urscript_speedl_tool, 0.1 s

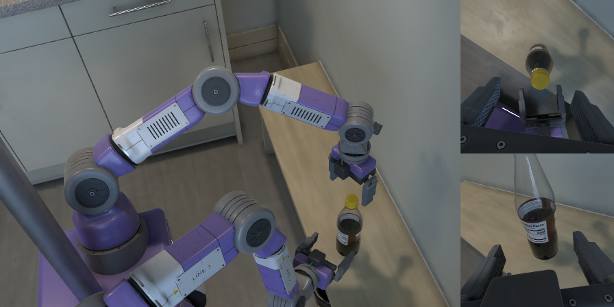R 113 1212 700, 56 34 76, 80 0 -59, 94. L 163 1045 768, 0 100 0, 60 0 -80, 94. Camera 1329, -9 75 65, 99 12 0

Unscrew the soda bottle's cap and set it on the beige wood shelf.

speedl(in_tool([0.005, 0.017, 0.072, 0.00, 0.00, 0.00]), a=5) # right
rq_move(0) # right
speedl(in_tool([0.004, 0.022, 0.029, 0.00, 0.00, 0.00]), a=5) # left
rq_move(57) # left
